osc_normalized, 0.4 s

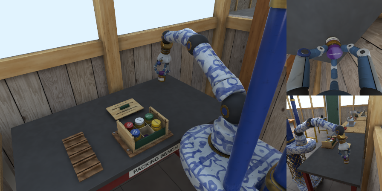R 715 -174 113, 19 1 -98, 98 0 19, 37, tips 0 -27 145, 24 14 145, -22 13 145. Base. Camera -235 567 660, 73 -45 -52, -54 -84 -5

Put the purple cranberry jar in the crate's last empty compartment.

[-0.193, 0.163, 0.359, 0.000, 0.000, 0.000, 0.69, 0.000, 0.000, 0.000, 0.000, 0.000, 0.000, 0.000, 0.000, 0.000, 0.000, 0.000, 0.000]
